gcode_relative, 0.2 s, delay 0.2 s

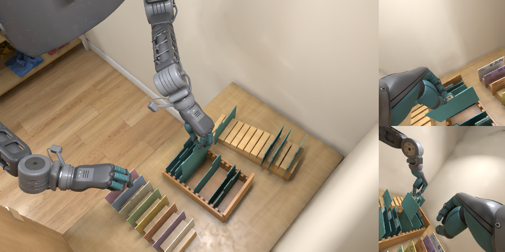R 332 -177 300, 36 35 -86, 61 61 50, 10, tips 15 34 124, 24 59 125, 6 59 126, -10 40 66. L 377 66 248, 7 -11 -99, -99 -11 -6, 0, tips 15 -41 124, 24 -53 126, 7 -54 125, -10 -43 56. Base. Camera 693 -222 1063, -40 33 -86, 71 70 -7

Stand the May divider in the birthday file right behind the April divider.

T1 G91 G1 X0.0 Y0.0 Z0.0 A0.0 B0.0 C0.0 S9.4
T2 G91 G1 X1.4 Y1.2 Z-15.1 A-1.0 B-0.5 C1.0 S0.0
